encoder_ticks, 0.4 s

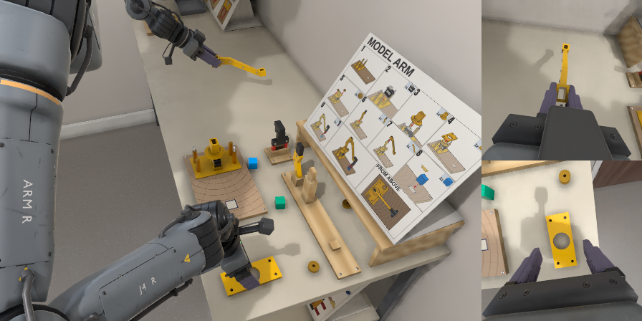R joints -28 57 -25 120 -19 -50 -108, 270 -304 64, 34 2 -94, 6 -100 0, 80. L joints 55 82 -122 115 27 -25 75, 393 398 147, 74 -9 -67, -12 -99 0, 22. Torso joints 562. Base. Camera 140 -680 793, 21 67 -71, 95 -30 1
1731,2697,1764,3415,1832,1484,814,80,2674,2978,662,3351,2360,1764,2905,22,562,0,0,2048

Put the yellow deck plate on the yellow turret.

1745,2683,1753,3396,1838,1488,799,80,2674,2978,662,3351,2361,1765,2905,0,562,0,0,2048
